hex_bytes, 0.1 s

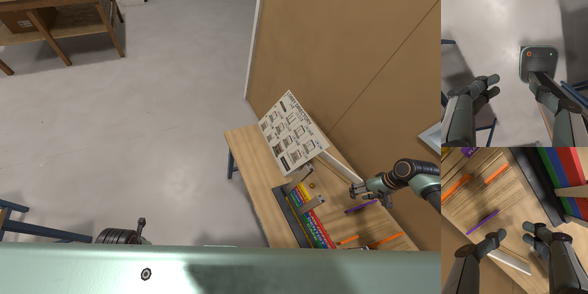R 573 709 230, -3 100 0, -97 -3 25, 26, tips 0 -22 145, 12 21 147, -12 21 147. L -252 701 35, -3 100 0, 100 3 -6, 49, tips 0 34 146, 12 -32 146, -12 -32 146. Base. Camera 942, 0 83 55, 100 0 0

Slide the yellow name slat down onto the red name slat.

8AF77C8EA8067F9938CA88008008008008008008008008008008008008008008009B5800800800800800800800800800800800800
